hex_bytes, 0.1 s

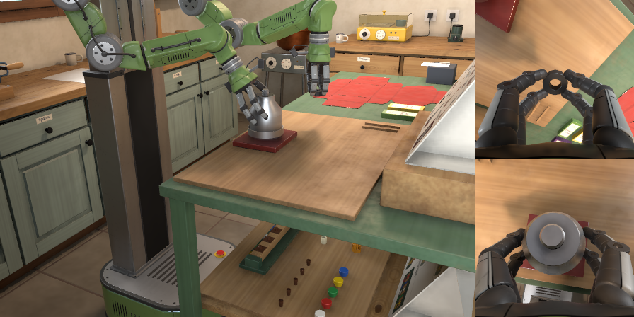R 66 380 1283, 53 82 -18, -33 0 -94, 85, tips 19 -52 147, 18 49 147, -18 49 147, -18 -52 147. L 244 354 1431, 0 100 0, -2 0 100, 25, tips 19 21 146, 18 -20 146, -18 -19 146, -18 19 146. Base. Camera 481, -1 38 93, 100 3 0

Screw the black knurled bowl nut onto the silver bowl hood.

7F97FD80D800800800503800800800800800800800800800800800800800800800800800800EB5800800800800800800800800800800800800800800800
